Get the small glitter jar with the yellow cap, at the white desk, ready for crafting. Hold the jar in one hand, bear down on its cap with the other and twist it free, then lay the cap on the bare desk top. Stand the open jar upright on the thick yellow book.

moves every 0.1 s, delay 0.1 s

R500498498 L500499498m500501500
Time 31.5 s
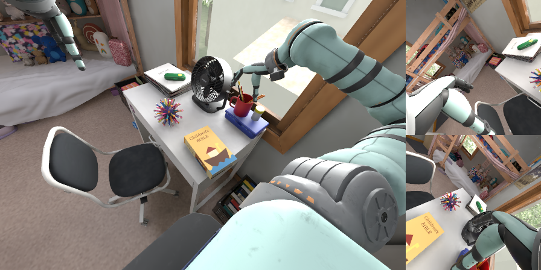C553 R541570350500600500434500576081t513490603i518589604m503590605e617545295 L433544330500600500566500425081t513510603i518411604m503411605e414524250

R507503500499504501500 L502504498503500497500t500495501i500505501m500505500
R519510503498510503500 L506512498508499491500
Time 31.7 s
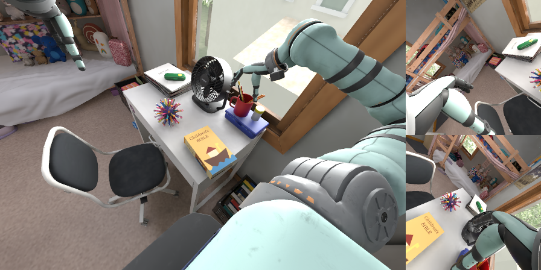C553 R541571350500600500435500576081t513490603i518589604m503590605e617545295 L433544330501600500566500424081t513510603i518411604m503411605e414524250

R531516506497516505500 L509521498513499486500i500505501m500505500
R541522508496522507500 L512529499517499481500t500495500i500504500m500505500
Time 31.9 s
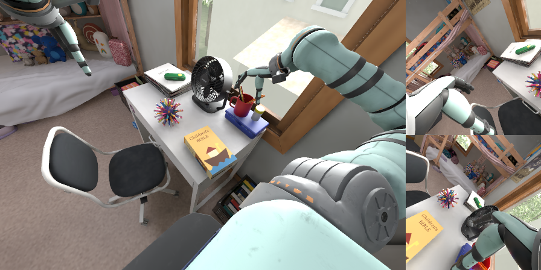C553 R549575352495600497446500584081t513490603i518589604m503590605e620549289 L436549330512599511566501425078t513506604i518416605m503415605e408531247

R547526509496525508500 L515533499519498478500t500494501i500504501m500502500
R549527510497525508500 L515535498520498477500t500483501i500510501m500505500
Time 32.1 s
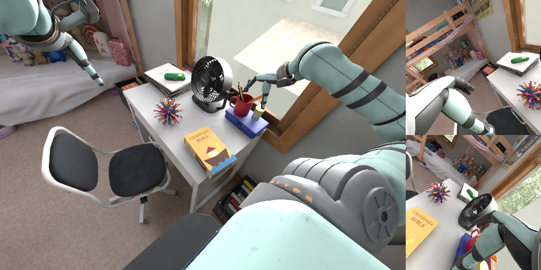C553 R559581355488599495463500593081t513490603i518589604m503590605e622554282 L440557331527593526568501426072t513502605i518419606m503418605e402541244

R548528510498526509500 L515536499520498477500t500496500i500502500m500502500
R546528510499528510500 L516537500521499477500t500488500i500507500m500505500
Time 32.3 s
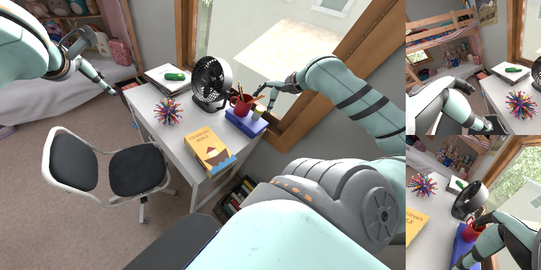C553 R569588357480598496482500598081t513490603i518589604m503590605e623559275 L444565331542582540569500427059t513494605i518424606m503420605e399554240

R541525510500529511500 L517540500521499477500t500508499i500495499m500499500
R534522510501528512500 L518543501521499477500
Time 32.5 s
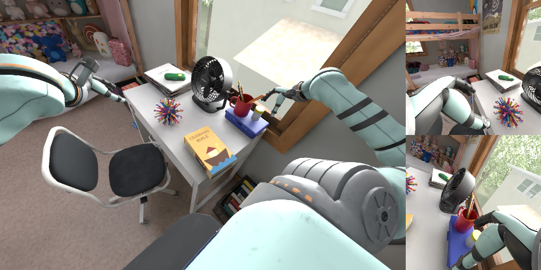C553 R578594360471596501504500600081t513490603i518589604m503590605e623564270 L448573332554566552569500428057t513493605i518425606m503422605e398570236

R526519511503528513500e495527489 L518546504520501479500e510543486
R519516511504529513500e492529492 L519550507518502480500e531567477
